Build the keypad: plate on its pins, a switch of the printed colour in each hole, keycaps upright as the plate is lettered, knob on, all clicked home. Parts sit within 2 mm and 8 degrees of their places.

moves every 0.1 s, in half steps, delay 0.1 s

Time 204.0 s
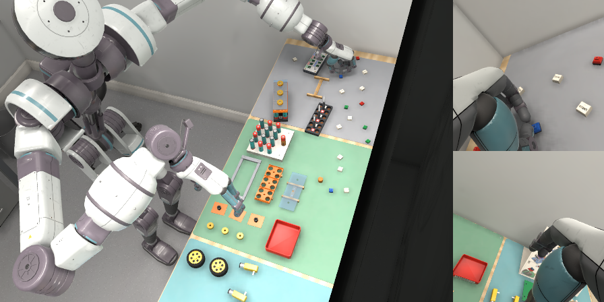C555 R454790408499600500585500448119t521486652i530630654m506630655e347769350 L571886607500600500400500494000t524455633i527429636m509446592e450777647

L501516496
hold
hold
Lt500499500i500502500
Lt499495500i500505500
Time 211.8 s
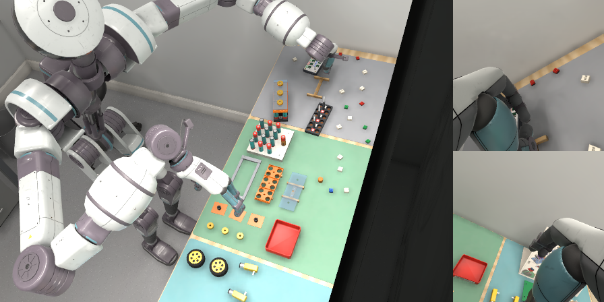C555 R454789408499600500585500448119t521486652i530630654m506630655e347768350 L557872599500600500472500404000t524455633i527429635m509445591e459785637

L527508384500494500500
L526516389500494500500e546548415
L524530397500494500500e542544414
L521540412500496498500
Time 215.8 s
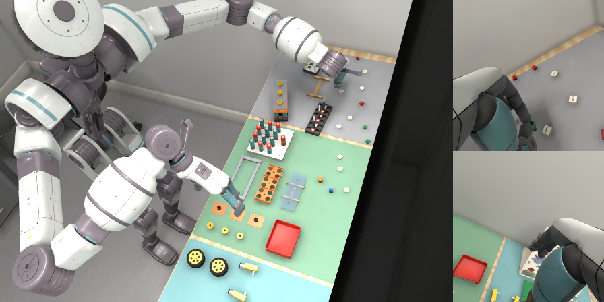C555 R454789409500600500585500448119t521486652i530630654m506630655e347768350 L564873585500600500474500404000t524453634i527432635m509446585e467795623

L475496609500510500500
L476496611498508500500
L476498611498508500500
L476502611500510500500
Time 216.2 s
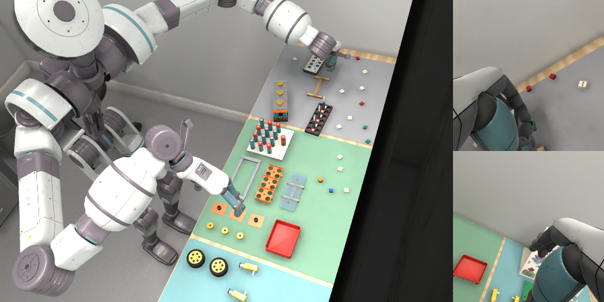C555 R454789408500600500585500448119t521486652i530630654m506630655e347768350 L560872608500600500467500405000t524453634i527432635m509446585e457785639

L477508609500510500500
L478518602500508500500
L481528589
L486536560500502500500t500497498
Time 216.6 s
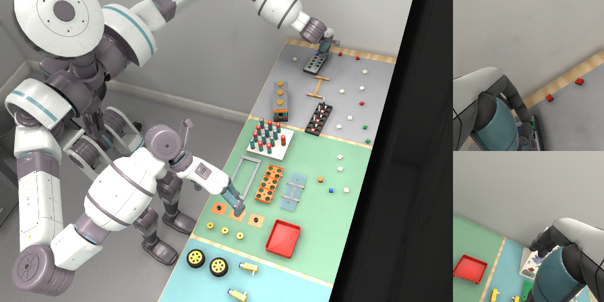C555 R454789408500600500585500448119t521486652i530630654m506630655e347768350 L555875629500600500461500408000t524453634i527432635m509446585e449773649

L494534532t500496498m500500499
L498522511i500503499m500499498
L500508502500500500500t500497499i500502499
Lt500498499m499500500
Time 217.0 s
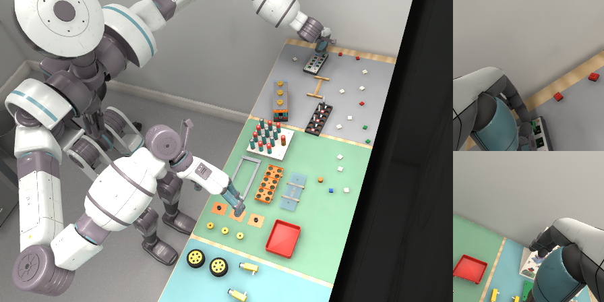C555 R454789408499600500585500448119t521486652i530630654m506630655e347768350 L554881636500600500461500408000t524452633i527432636m509445583e447772650

Lm500500501
Lm500501502
L500508500500494500500
L500514502502490500500
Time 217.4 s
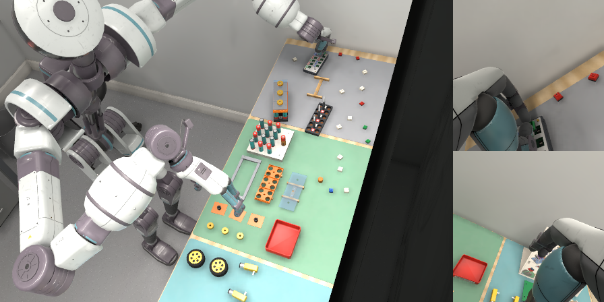C555 R454789408500600500585500448119t521486652i530630654m506630655e347768350 L554881636500600500461500408000t524452633i527432636m509445584e447772650

L500514502502492500500
L502510502500496500500
L500510500
L500510500
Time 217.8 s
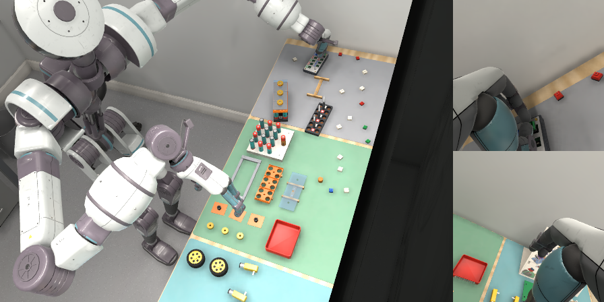C555 R454789408499600500585500448119t521486652i530630654m506630655e347768350 L554883636500600500466500406000t524452633i527432636m509446585e448774649

L500512500
L500512500
hold
hold
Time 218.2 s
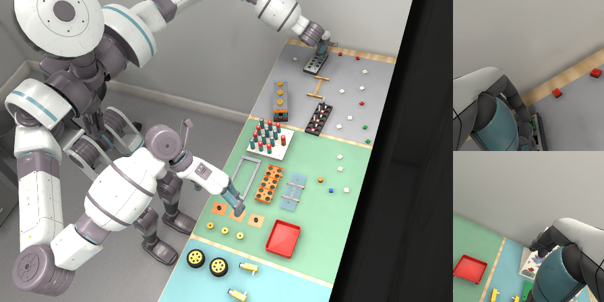C555 R454789408499600500585500448119t521486652i530630654m506630655e347768350 L554886636500600500466500406000t524452633i527432635m509446585e449776648

hold
L500510500t501497499i501503499
L500516500t501493497i501506497
L500524500t502489495i502510495m500499499
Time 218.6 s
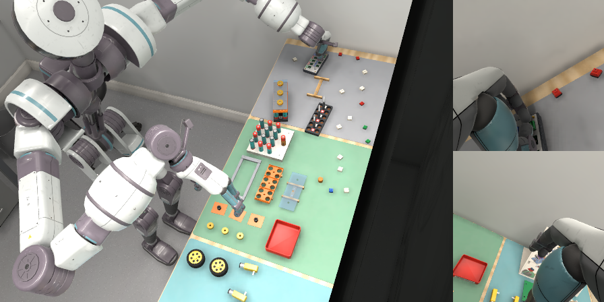C555 R454789408500600500585500448119t521486652i530630654m506630655e347768350 L554886636501600500466500406000t524453633i528432635m509446585e449776648

L500532500t502485492i502513492m500499497
L500532500t503483491i503515492m500500496
Lt503481490i503517491m500500496
Lm500499497
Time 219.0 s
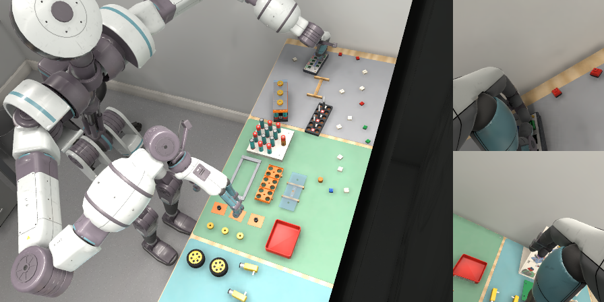C555 R453789408500600500585500448119t521486652i530630654m506630655e347768350 L554886636501600500466501406000t524453632i528432634m509445582e449777648

Li503517491
L502528500t502486493i502513493
L502514500t500495498i500505498m500501501
L502500500t499500500i499500500
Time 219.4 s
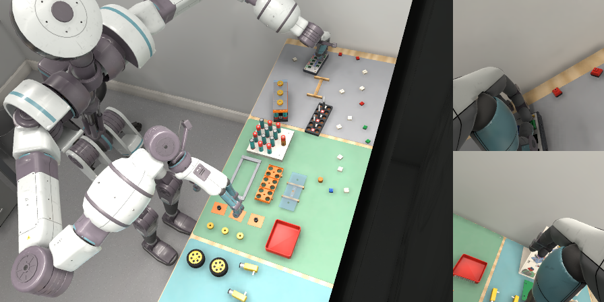C555 R453790408500600500585500448119t521486652i530630654m506630655e347768350 L553886636501600500465501406000t525453632i531432634m509444579e449777648

L504498499t499501500i498499500
L502494500i499500500
L502480498
L505462497502504500500i499499500m500500503
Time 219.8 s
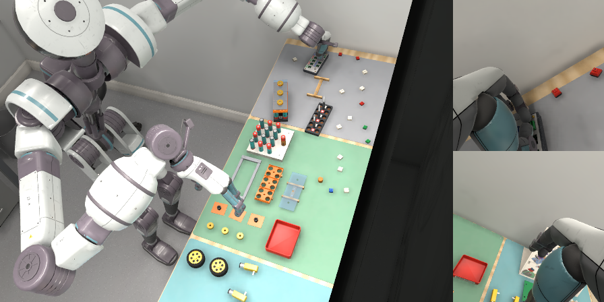C555 R454789409499600500585500448119t521486652i530630654m506630655e347768350 L554886636500600500465500406000t524453632i528432634m509445580e449776649

L522452496502520502500i499498501m500501507
L540454494505538503500t500500501m500501509
L557464490507550505500t500501501m500500508
L567476488507558503500m500499505
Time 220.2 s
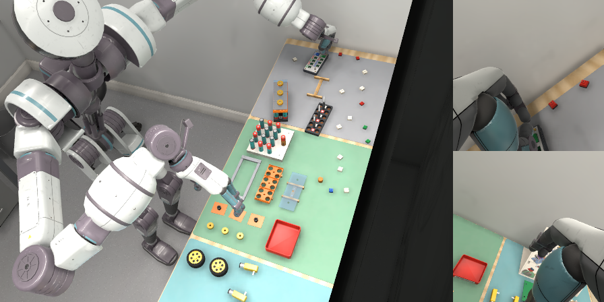C555 R454789408500600500585500448119t521486652i530630654m506630655e347768350 L559876635499600503449502414000t524454633i527430635m509446588e448773650

L573488485506562501500i500499500m500500503
L573496487508562500500m500500502e514510487
L573500485508560498500
L573500487507560496500
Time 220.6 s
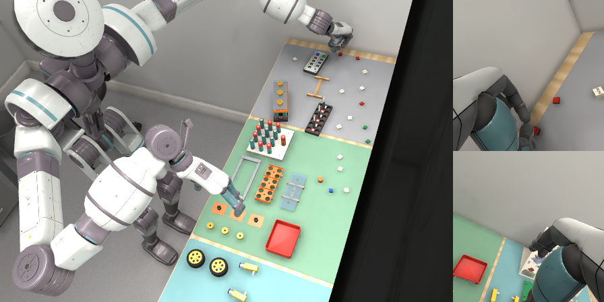C555 R454789408500600500585500448119t521486652i530630654m506630655e347768350 L574874632499600509418504443000t524454633i527429635m509446592e450775648

L569510488507558496500
L567514488505552495500
L553520491503536495500
L534526495
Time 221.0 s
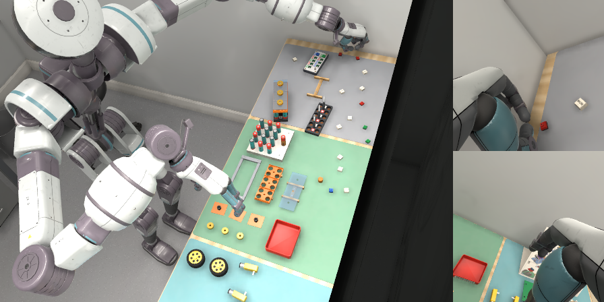C555 R454789408500600500585500448119t521486652i530630654m506630655e347768350 L588875630505599513403507479000t524454633i527429635m509446593e454780643

L516520497500504498500
hold
L500500500
hold
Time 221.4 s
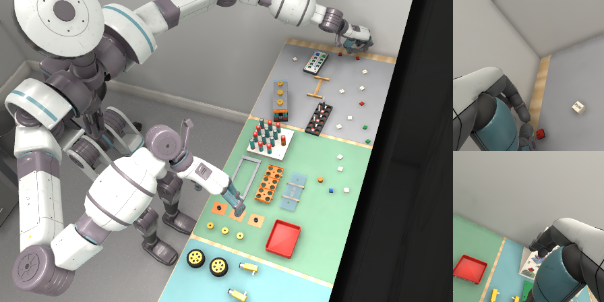C555 R454789408499600500585500448119t521486652i530630654m506630655e347768350 L591879630506599513402508482000t524454633i527429635m509446593e456784640

L500504500
L502514502
L503528504
L503540505502500500500
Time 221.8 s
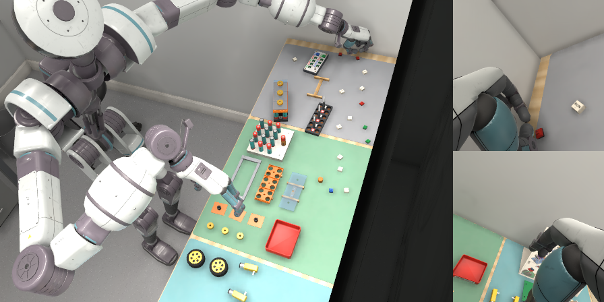C555 R454789408500600500585500448119t521486652i530630654m506630655e347768350 L591880630506599513402508482000t524454633i527429635m509446593e457785639

L504544507
L503538505
L503524505
L502512502
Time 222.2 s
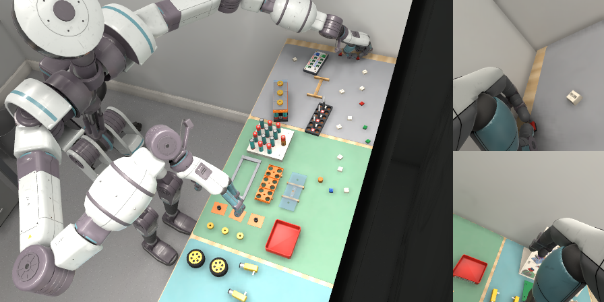C555 R454789408499600500585500448119t521486652i530630654m506630655e347768350 L592888631506599514402508482000t524454633i527429635m509446593e458790636

hold
hold
Lt500499500i500501500
Lt500495500i500505500
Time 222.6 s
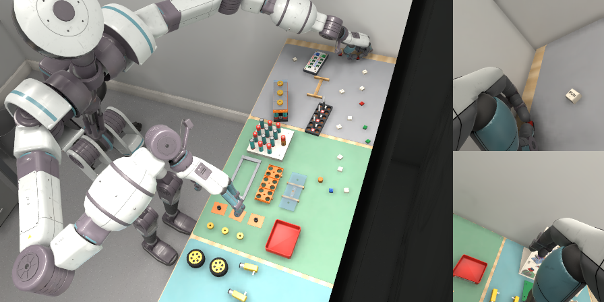C555 R454789408500600500585500448119t521486652i530630654m506630655e347768350 L592889631506599514402509482000t524454633i527429635m509446593e458791635

hold
Lt500496500i500499500
Lt500499499i500501499
Lt501497497i501504497m500500497
